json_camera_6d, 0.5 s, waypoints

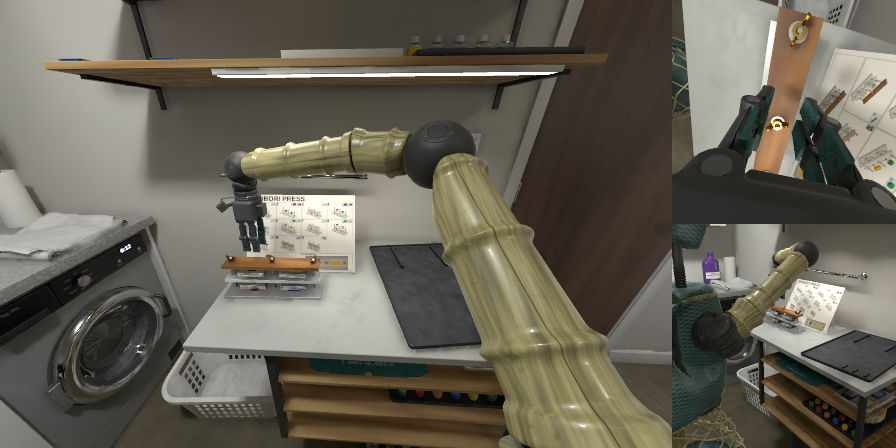R -255 58 703, 0 90 43, 10 -43 90, 34. Base. Camera 538, 0 -91 -43
{"arm": {"position": [-0.255, 0.058, 0.703], "rotation": [-0.995, -0.046, 0.086, 0.098, -0.428, 0.898], "gripper": 0.034}, "base": [0.000, 0.000, 0.000]}

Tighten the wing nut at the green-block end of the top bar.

{"arm": {"position": [-0.274, 0.058, 0.704], "rotation": [-0.845, 0.219, -0.488, -0.535, -0.367, 0.761], "gripper": 0.034}, "base": [0.000, 0.000, 0.000]}
